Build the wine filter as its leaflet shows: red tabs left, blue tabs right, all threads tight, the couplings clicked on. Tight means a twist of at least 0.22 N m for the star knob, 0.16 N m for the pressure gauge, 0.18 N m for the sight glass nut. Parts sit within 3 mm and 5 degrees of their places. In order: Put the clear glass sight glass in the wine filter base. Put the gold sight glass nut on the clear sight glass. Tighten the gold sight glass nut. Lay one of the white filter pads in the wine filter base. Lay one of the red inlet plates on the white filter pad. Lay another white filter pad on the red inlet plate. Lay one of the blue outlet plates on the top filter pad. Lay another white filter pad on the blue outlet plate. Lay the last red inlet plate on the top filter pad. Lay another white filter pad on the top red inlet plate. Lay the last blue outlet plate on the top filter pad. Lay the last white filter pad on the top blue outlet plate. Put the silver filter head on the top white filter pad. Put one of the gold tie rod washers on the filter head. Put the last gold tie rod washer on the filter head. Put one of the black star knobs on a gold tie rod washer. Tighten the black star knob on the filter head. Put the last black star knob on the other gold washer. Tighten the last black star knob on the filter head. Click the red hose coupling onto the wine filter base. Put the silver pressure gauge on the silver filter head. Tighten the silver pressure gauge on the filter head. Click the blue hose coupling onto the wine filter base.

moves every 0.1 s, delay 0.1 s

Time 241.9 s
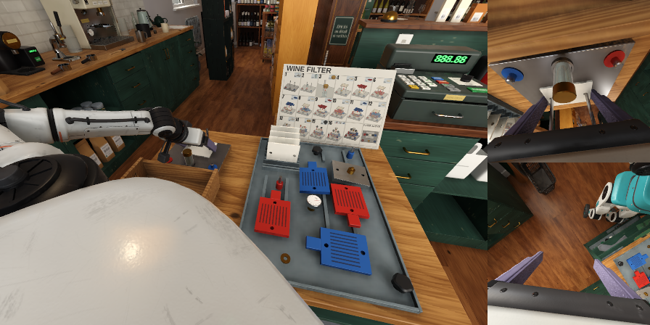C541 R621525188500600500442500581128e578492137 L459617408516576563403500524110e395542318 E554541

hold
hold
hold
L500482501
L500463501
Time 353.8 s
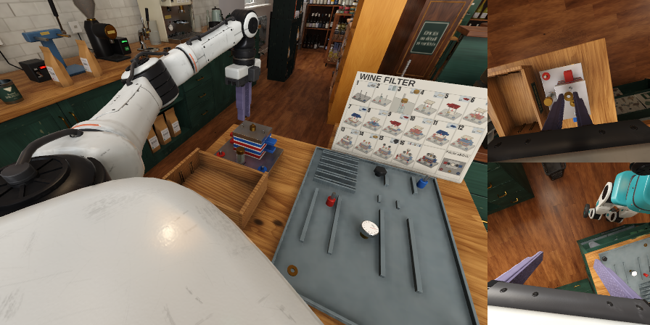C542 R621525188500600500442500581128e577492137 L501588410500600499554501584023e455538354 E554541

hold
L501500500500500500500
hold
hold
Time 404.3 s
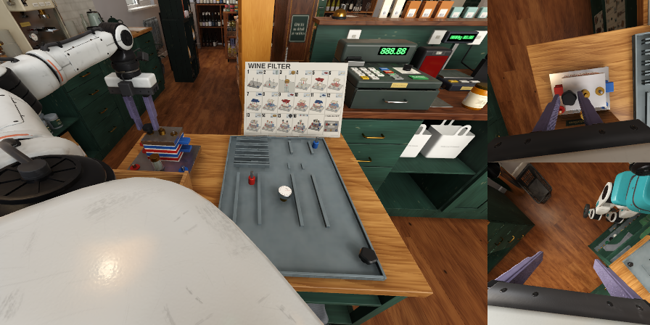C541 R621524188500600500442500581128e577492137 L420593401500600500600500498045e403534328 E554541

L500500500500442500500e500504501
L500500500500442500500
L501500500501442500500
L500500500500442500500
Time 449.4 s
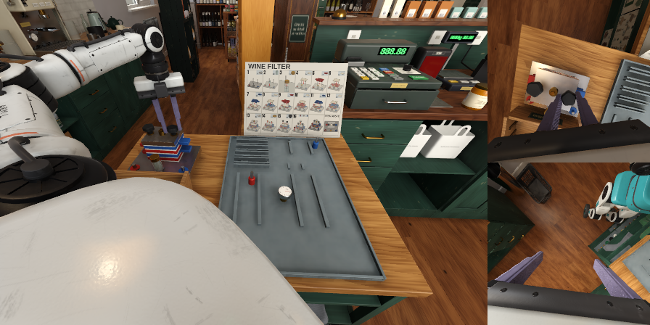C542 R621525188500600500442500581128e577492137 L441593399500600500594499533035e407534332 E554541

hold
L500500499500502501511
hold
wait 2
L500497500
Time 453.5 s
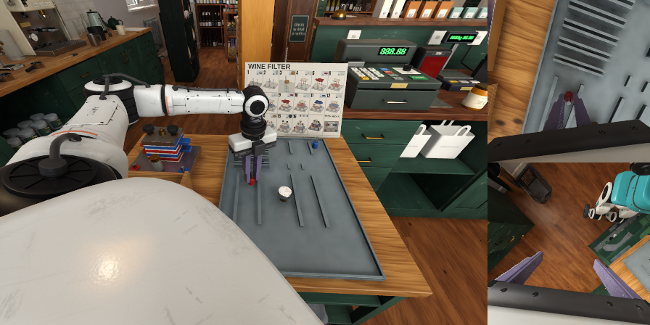C542 R621525188500600500442500581128e577492137 L507621368500600500591500541021e435545349 E554541

L473465502500501500500
L455474505
L444481507
L440486507
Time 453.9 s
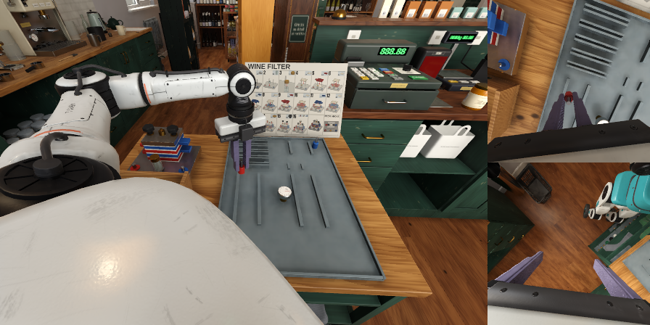C541 R621525188500600500442500581128e577492137 L496607369500600501592500540021e424540345 E554541

L438489506e458486468
L438490506500501501500
L438490507
L437490507
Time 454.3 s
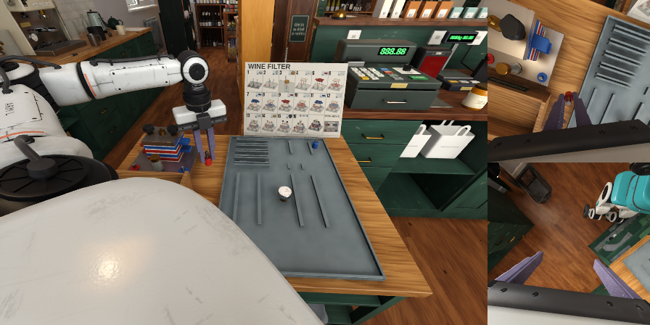C541 R621525188500600500442500581128e577492137 L469602372501600500592499540021e406534331 E554541

L437490507
L438490507500501500500e481495470
L438490508e484499473
L438490507500501501500
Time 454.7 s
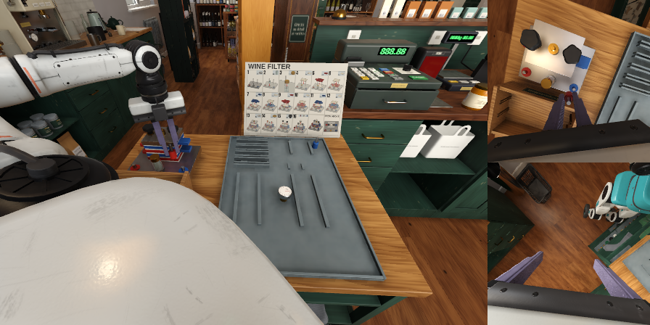C541 R621525188500600500442500581128e577492137 L442597375501600500592499539021e395529316 E554541

L439494507
L443500506
L455512505
L469523504
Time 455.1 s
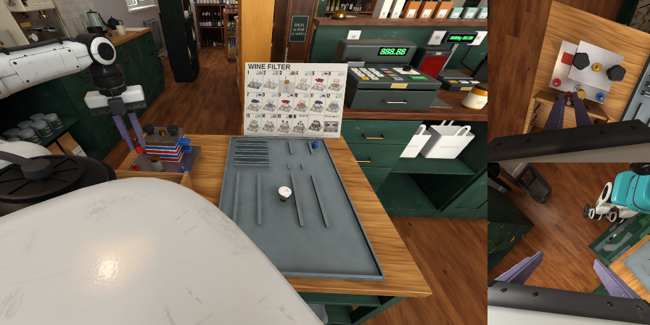C541 R621525188500600500442500581128e577492137 L416595378501600500593500538021e390529308 E554541

L483527502
L494525501
L500515500
hold
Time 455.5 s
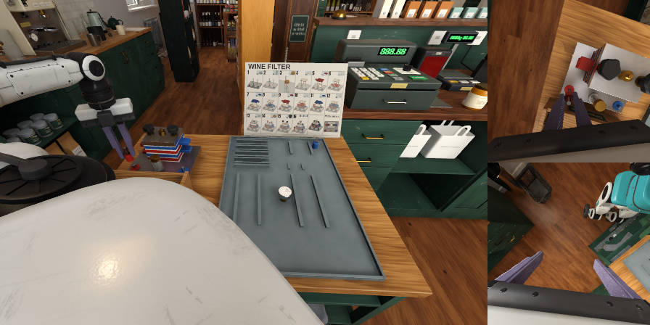C542 R621525188500600500442500581128e577492137 L407606379500600500593500538021e390530306 E554541

L500500500
hold
hold
hold
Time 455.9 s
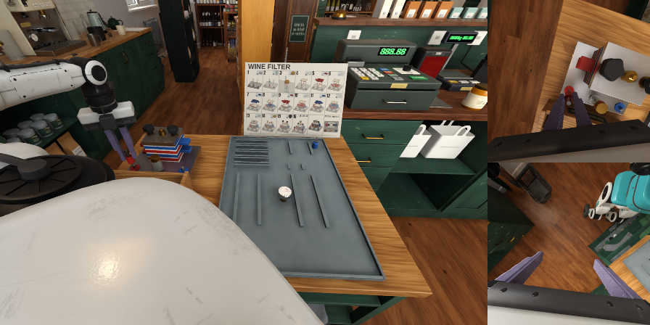C542 R621525188500600500442500581128e577492137 L407607379500600500593500538021e390530306 E554541

hold
L500503501
L500506502
L500507502
L500506501
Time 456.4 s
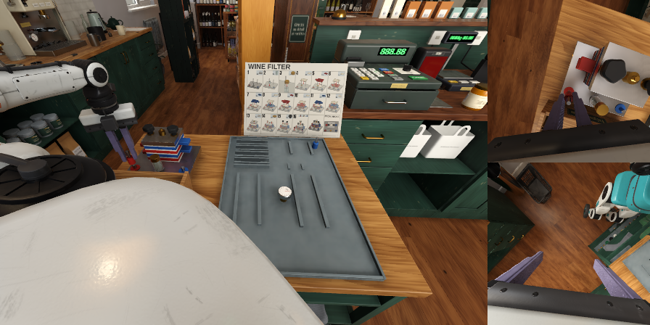C542 R621525188500600500442500581128e577492137 L407609380500600500593500538021e390531307 E554541

L500505500
L500505500
hold
hold
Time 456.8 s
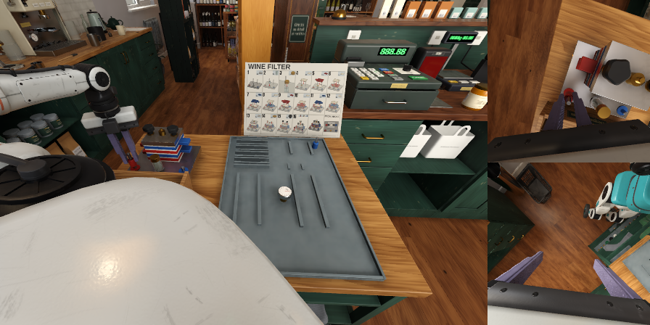C541 R621525188500600500442500581128e577492137 L407611380500600500593500538021e390531308 E554541

hold
L500503500
L500506500
L500508500
L500510500
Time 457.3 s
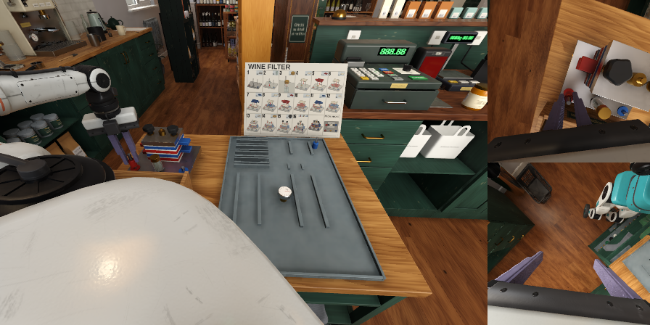C541 R621525188500600500442500581128e577492137 L407612380500600500593500538021e390531308 E554541

L500511500499501500500
L500512500
L500514500
L500515500
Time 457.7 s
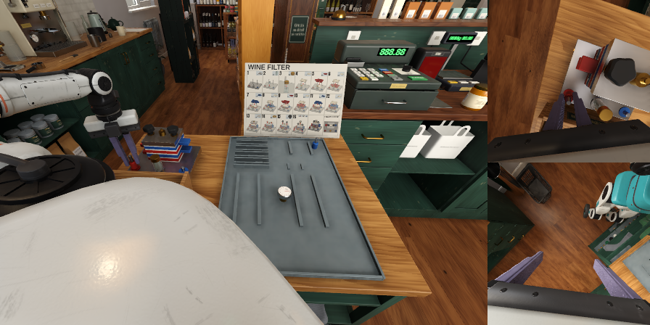C541 R621525188500600500442500581128e577492137 L407614380500600500593500537021e390532309 E554541

L499513500
hold
hold
hold
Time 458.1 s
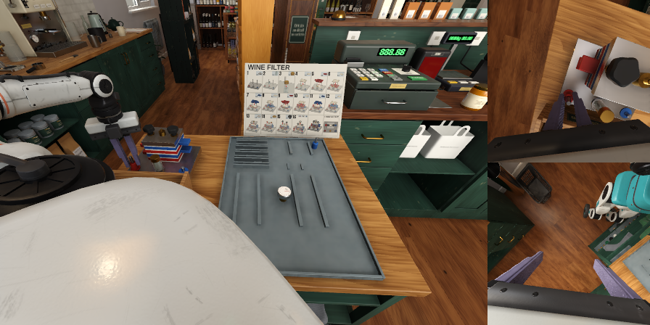C541 R621525188500600500442500581128e577492137 L407615381500600500593500537021e390532309 E554541

L500508500
L500505500
L500503500
L500500500
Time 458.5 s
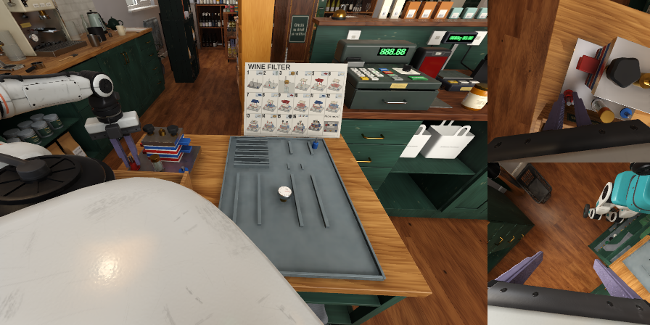C541 R621525188500600500442500581128e577492137 L407615380500600500593500537021e390532309 E554541

L500499500
L500498500
L500497500
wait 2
L500499500e499504498
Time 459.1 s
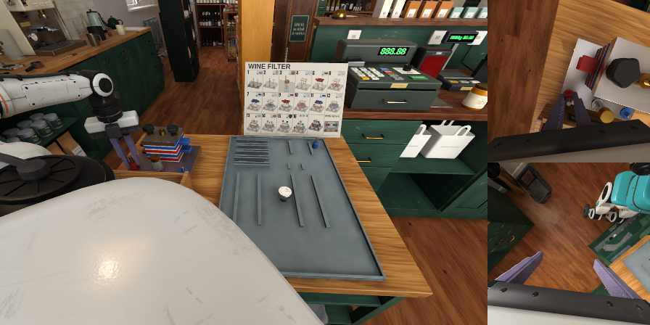C542 R621525188500600500442500581128e577492137 L407615380500600499593500537021e391532308 E554541

L500500500500500500513
hold
hold
hold
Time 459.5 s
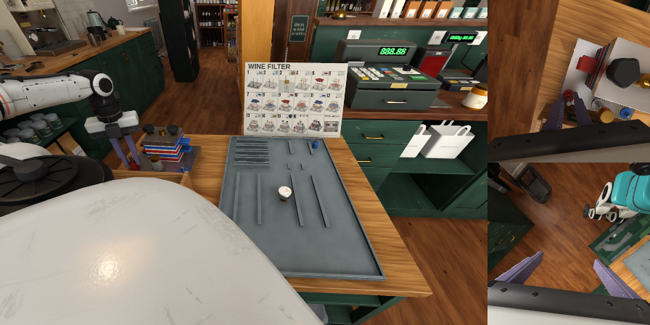C541 R621525188500600500442500581128e577492137 L407615380500600500593500537033e390533308 E554541

L500498500
L500481500
L501462500500499500500
L508454498500496500500
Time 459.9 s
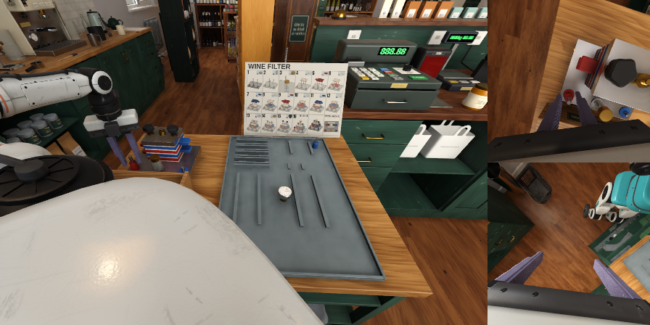C542 R621525188500600500442500581128e577492137 L407611380500600500593500537034e390532308 E554541

L517457495500491500522
L534471492500481500500
L549487489500472500500
L559500487499468500500
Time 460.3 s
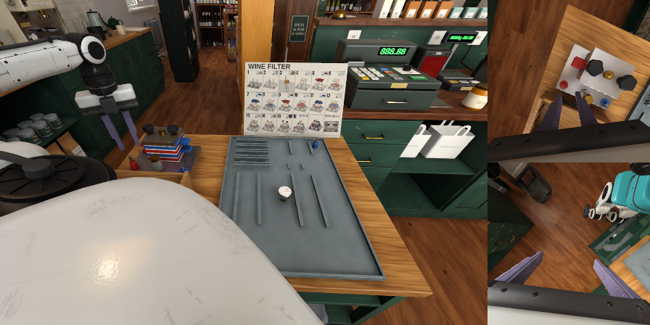C541 R621525188500600500442500581128e577492137 L415594378500600500586500551034e390528307 E554541

L561507486499467500500
L561510486500467500500e510505521
L560510486500467499500
L561510486500466499500
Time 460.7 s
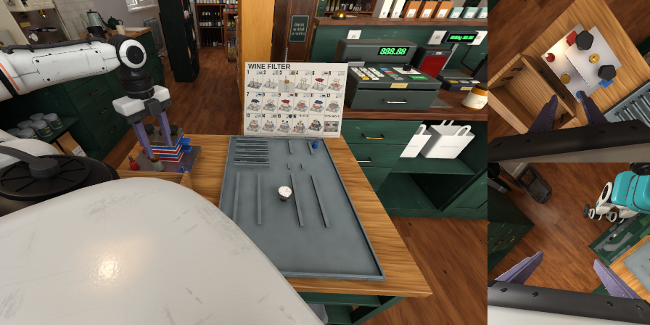C542 R621525188500600500442500581128e577492137 L441596372499600500552500585056e394528314 E554541

L560510486499466499500
L561509486500466499500
L561510486500466499500
L560510486500466499500
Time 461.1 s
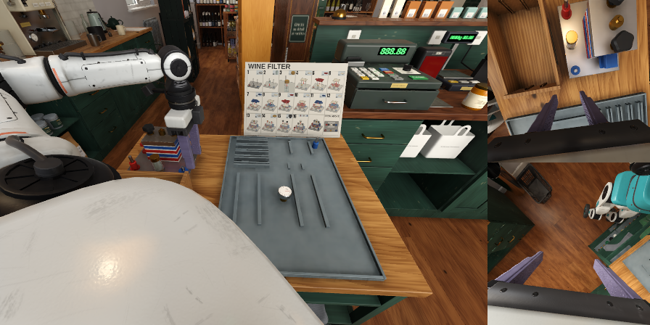C542 R621525188500600500442500581128e577492137 L467600366499600500504500600056e403531327 E554541

L560509486500466499500
L560509486500466499500
L560510486500466500500
L560510486500466500500
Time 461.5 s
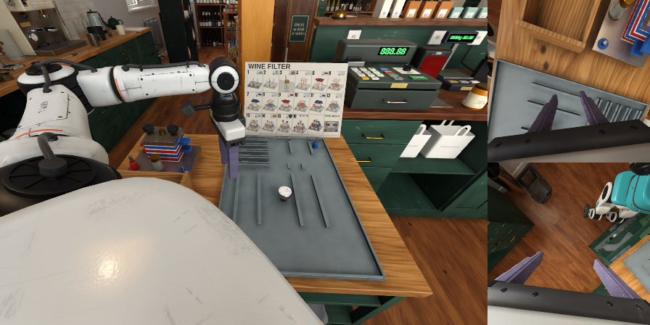C542 R621525188500600500442500581128e577492137 L493604360500600500455500589056e420539343 E554541

L560510487500467499500e553517520
L556508488500469499500e551514514
L550507488500472499500e547512509
L539507490500478499500e537508505
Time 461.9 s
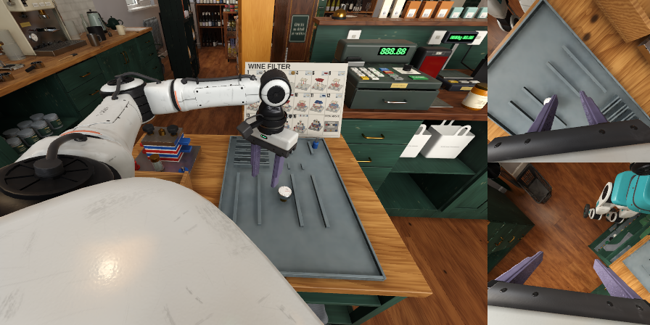C542 R621525188500600500442500581128e577492137 L519608354499600500418499558056e444547352 E554541

L527505494500485499500
L514502497500492499500
hold
L500500500
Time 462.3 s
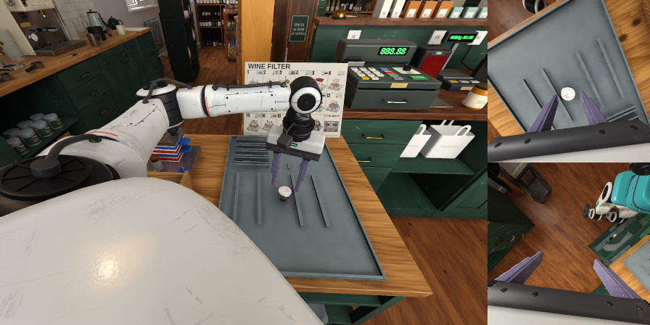C542 R621525188500600500442500581128e577492137 L531610351499600499407500536056e457550353 E554541

hold
hold
L500512499
L500523499501500500500
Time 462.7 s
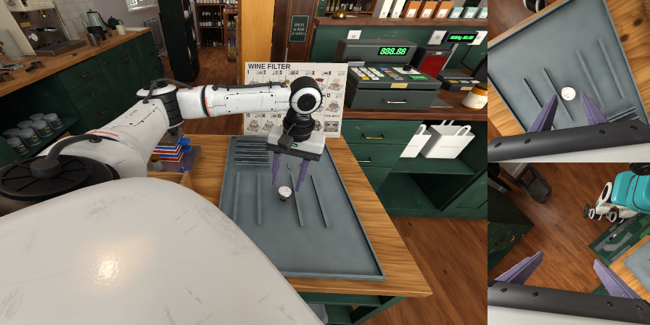C541 R621525188500600500442500581128e577492137 L531610351500600500407500536056e457549353 E554541

L499522499
L500514500500500500491
L500507500
hold
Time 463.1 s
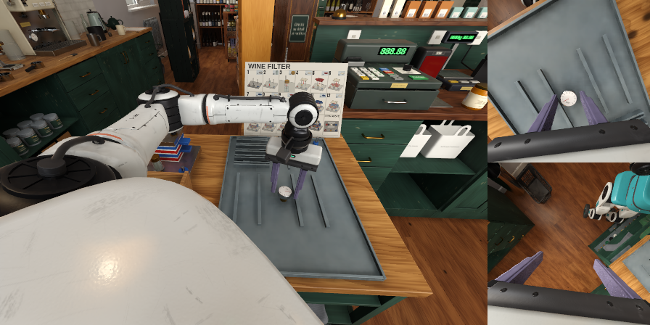C542 R621525188500600500442500581128e577492137 L531618351500600500407500536056e456552353 E554541

hold
L500500500500500500491
hold
L500500500500500500491
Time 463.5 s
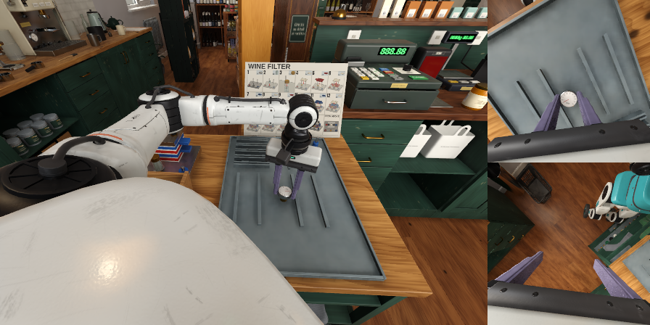C541 R621525188500600500442500581128e577492137 L531619350500600500407500536041e456553353 E554541

hold
hold
L493485503500496500500
L485471507500490500500
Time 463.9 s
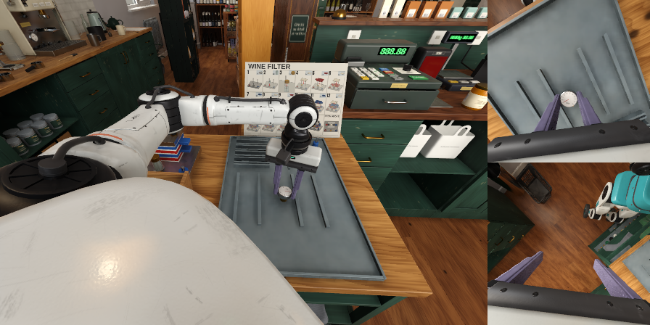C542 R621525188500600500442500581128e577492137 L531618350499600500407500536041e456552353 E554541

L472469514500481499500
L459475520500473500500
L452479524500469500500
L450481524499467500500
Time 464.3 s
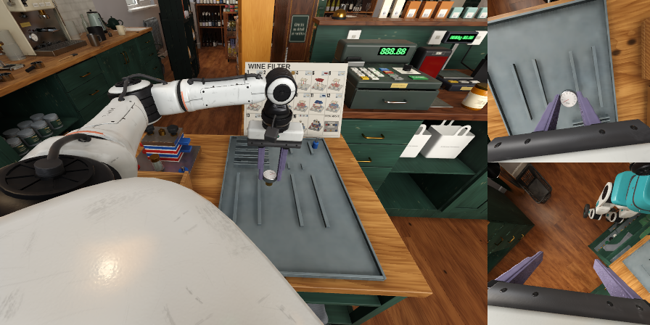C542 R621525188500600500442500581128e577492137 L517606357501600501400501504041e445547352 E554541

L449481524499467501500
L449481525500467501500
L448481525500466501500
L448481524500466500500
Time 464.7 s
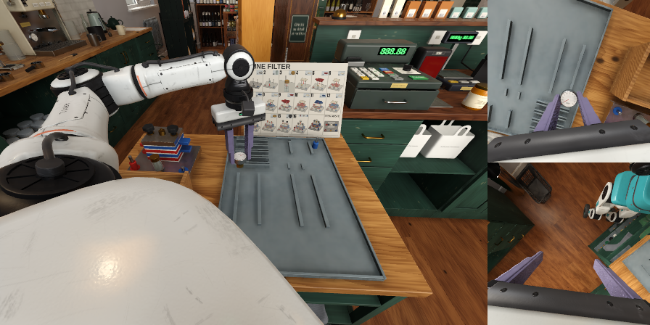C542 R621525188500600500442500581128e577492137 L495598368500600500411500455041e426540346 E554541

L449481525500467500500
L450481525500467500500
L449481525500467501500e480494484
L449481524500467501500e484497486
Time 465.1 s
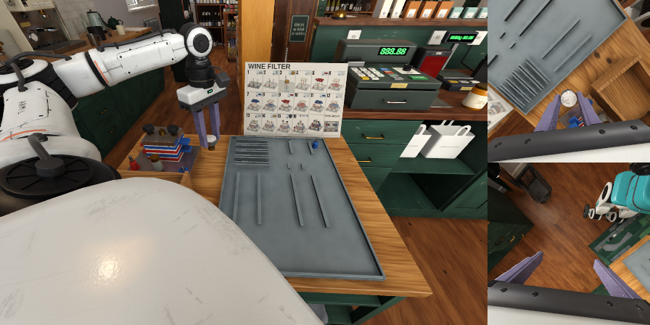C542 R621525188500600500442500581128e577492137 L473589379501600500444500417041e413534337 E554541

L449481524500466500500
L449481525501466501500
L449482525501467501500
L450484524500468501500
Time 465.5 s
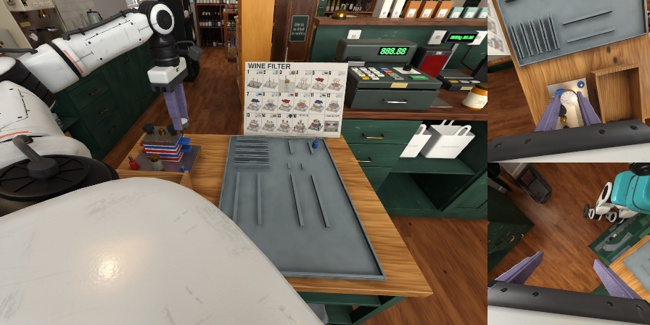C541 R621524188500600500442500581128e577492137 L450581390501600500492500400041e407533332 E554541

L454490522500470501500
L461499519501474501500
L475510513501483501500
L489516506501493501500
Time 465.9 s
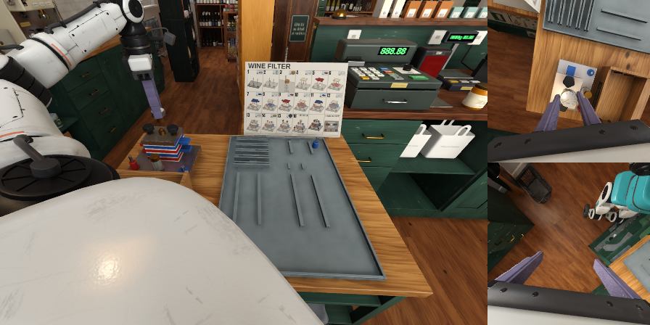C542 R621524188500600500442500581128e577492137 L432578399501600500534500406041e406532331 E554541

L497512502
L500504500500500500500
hold
hold
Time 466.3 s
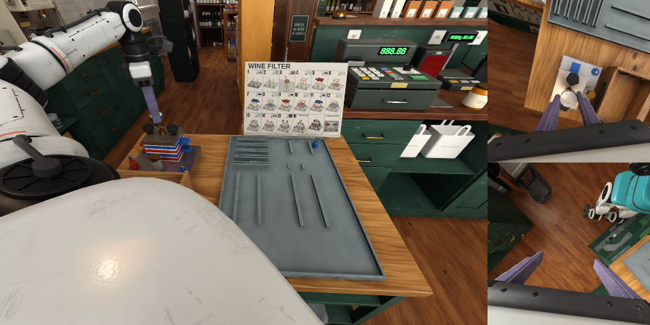C541 R621524188500600500442500581128e577492137 L430582399500600500537500407041e405531330 E554541

hold
L500500500
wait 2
L500504501
L500507502
L500508501
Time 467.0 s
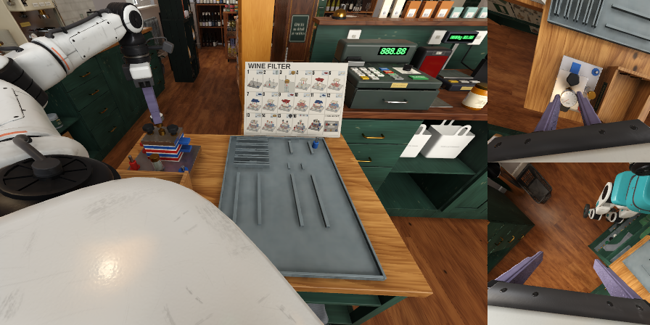C541 R621524188500600500442500581128e577492137 L430584400500600500537500407041e405531330 E554541

L501507500
L500506500
L500505500
hold
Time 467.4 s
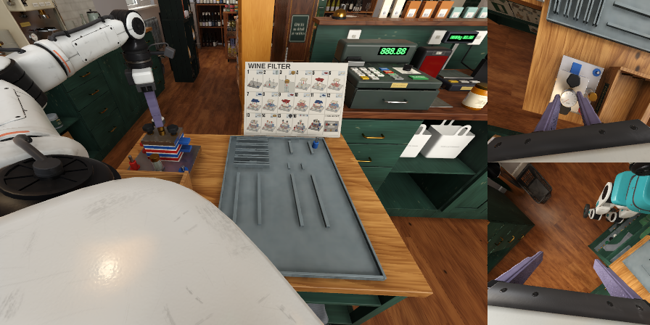C541 R621524188500600500442500581128e577492137 L430586400500600500537500407041e405531330 E554541

hold
hold
L499501500500524500500
L499501500500549501500
L499500500500558501500e500502500
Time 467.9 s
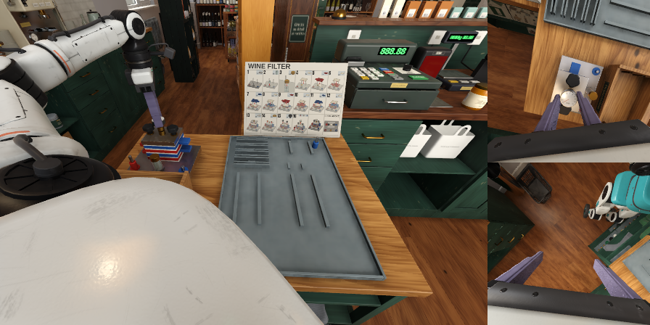C541 R621524188500600500442500581128e577492137 L430586400500600500524500403041e405531330 E554541

L499500500500558500500
L499500500500558500500
L499500500500558500500
L499500500500559500500
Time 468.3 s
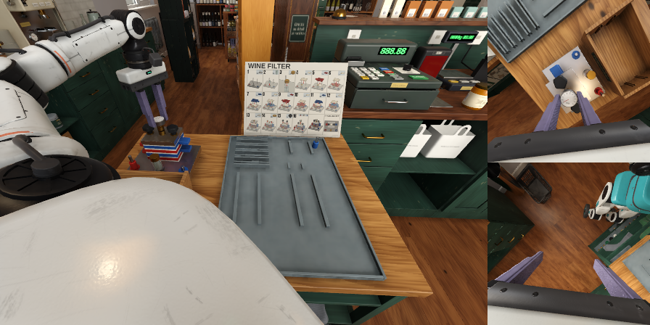C541 R621524188500600500442500581128e577492137 L430586400500600500441500419041e405532330 E554541

L499500500500559500500
L499500500500558500500e499504499
L499500500500558500500
L499500500500558500500
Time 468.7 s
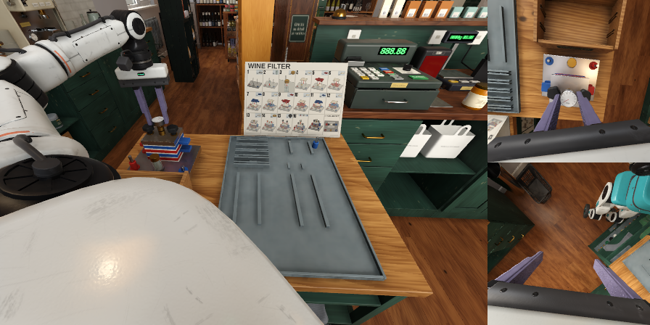C542 R621525188500600500442500581128e577492137 L430587400500600500400500494041e405532330 E554541

L499500500500558500500
L499500500500558500500
L499500500500559500500
L499500500500559500500
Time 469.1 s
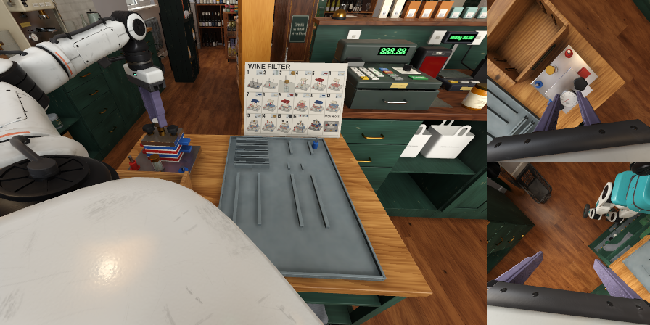C542 R621525188500600500442500581128e577492137 L430587400500600500431500573041e405532330 E554541

L499500500500558500500
L499500500500558500500
L499500500500558500500e500504501
L499500501500558500500
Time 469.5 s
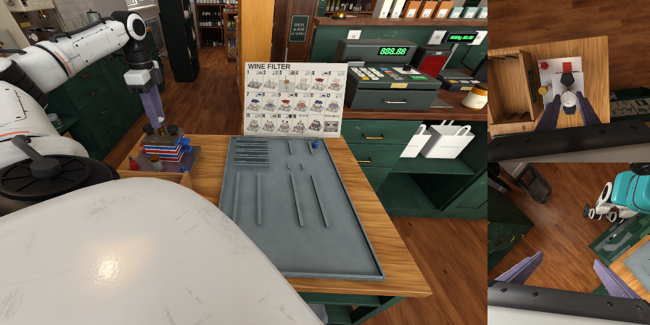C542 R621525188500600500442500581128e577492137 L430587400500600500512500599041e405532330 E554541

L499500501500558500500
L499500500500558500500
L499500500500559500500
L499500500500559500500
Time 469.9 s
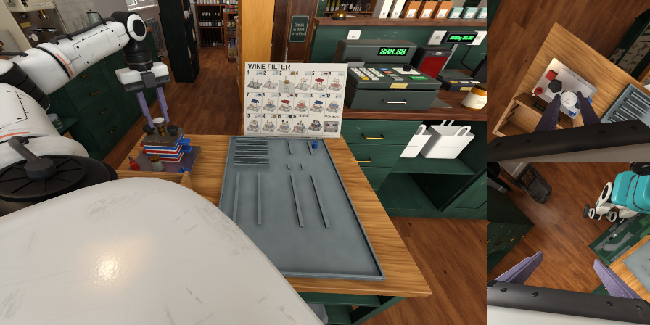C541 R621525188500600500442500581128e577492137 L430587400500600500584500555041e405533330 E554541

L499500501500554500510
L499500501500534500509
hold
hold
